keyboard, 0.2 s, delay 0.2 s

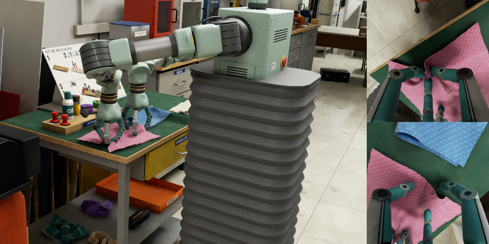R -149 565 1631, 1 100 0, 88 0 -48, 71, tips 0 -41 147, 32 17 147, -46 26 146. L -233 569 1480, 0 100 0, -88 0 48, 13, tips 0 16 140, 8 -5 137, -16 -8 140. Base. Camera 1382, 2 31 95, 100 -6 0

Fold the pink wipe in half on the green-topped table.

R> x25 thumb 0 13 -3 index -13 -7 -5 middle 15 -9 -2 L> x13 thumb 0 -4 -1 index -4 2 -1 middle 4 2 -1
